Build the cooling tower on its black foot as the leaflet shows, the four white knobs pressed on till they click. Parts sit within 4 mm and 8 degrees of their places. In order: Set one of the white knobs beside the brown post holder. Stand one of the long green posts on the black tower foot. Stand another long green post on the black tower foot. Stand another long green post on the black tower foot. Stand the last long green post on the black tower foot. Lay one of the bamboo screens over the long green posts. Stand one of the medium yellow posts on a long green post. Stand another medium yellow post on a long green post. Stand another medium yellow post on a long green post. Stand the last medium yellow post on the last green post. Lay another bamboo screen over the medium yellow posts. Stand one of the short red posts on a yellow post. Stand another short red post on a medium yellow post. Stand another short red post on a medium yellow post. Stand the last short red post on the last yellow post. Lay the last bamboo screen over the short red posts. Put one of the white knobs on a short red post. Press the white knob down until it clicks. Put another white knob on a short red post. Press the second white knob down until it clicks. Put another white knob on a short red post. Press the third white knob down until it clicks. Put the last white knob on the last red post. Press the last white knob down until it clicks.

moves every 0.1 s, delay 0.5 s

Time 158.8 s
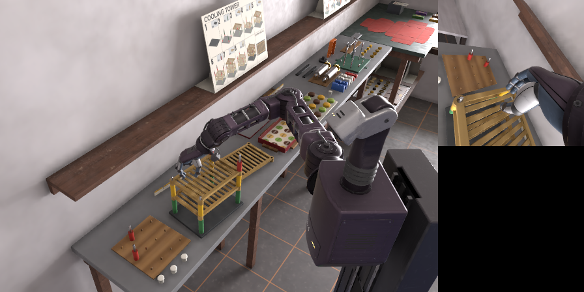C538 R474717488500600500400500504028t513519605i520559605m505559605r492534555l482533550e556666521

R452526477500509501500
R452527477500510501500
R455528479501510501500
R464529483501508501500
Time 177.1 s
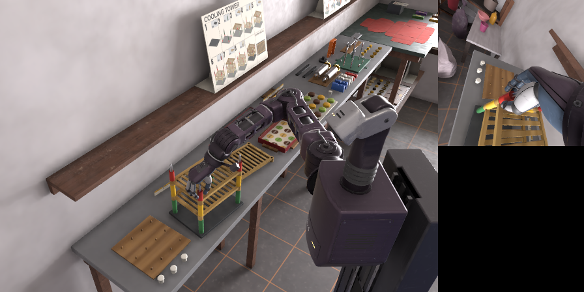C538 R485721472500600499409500459021t512522605i520554605m505557605r491536547l482535543e560666521

R482465513
R473484518r500500502
R472502519l500500501
R477511515
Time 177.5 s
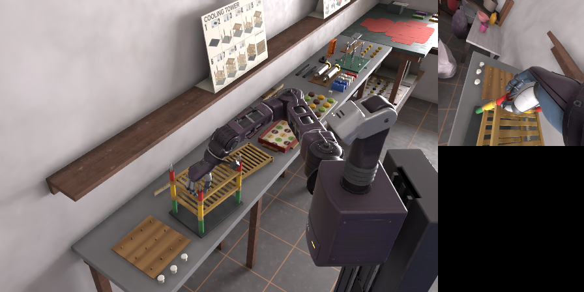C538 R485717472500600499409500459021t513523605i520556606m505556605r491534553l481534546e560666521

R487510509
R495505503
hold
hold
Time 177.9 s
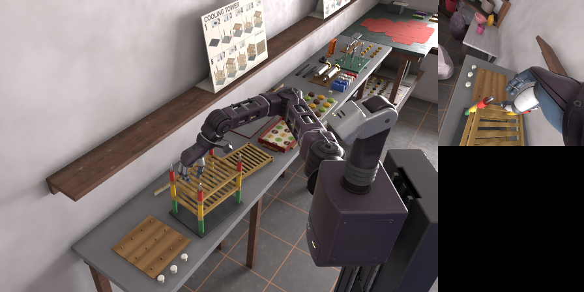C538 R478707477500600499409500459021t513523605i520556606m505556605r491534555l482533549e558664521

B499499500
B495493498
B488482495
B479469492
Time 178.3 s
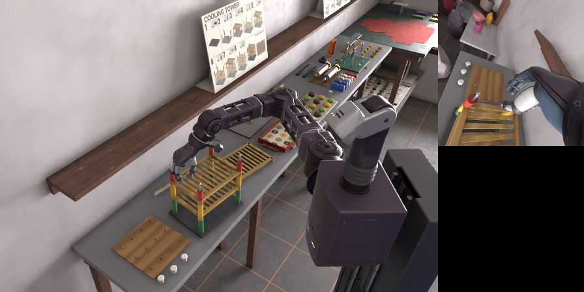C538 R473710481500600499409500459021t513523605i520556606m505556605r491534556l482532550e554665520

B471459490
B466453488
B464451487
B465452488
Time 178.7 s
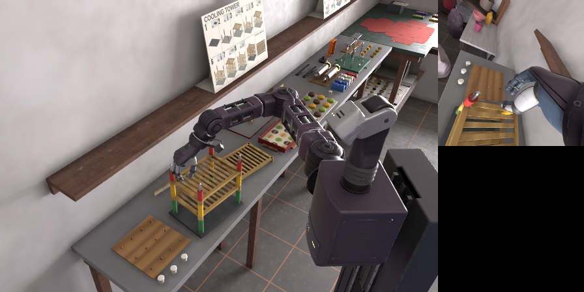C538 R474710482500600499408500460021t513523605i520556606m505556605r491534556l482532550e555665521

B469456489
B476466491
B484478494
hold
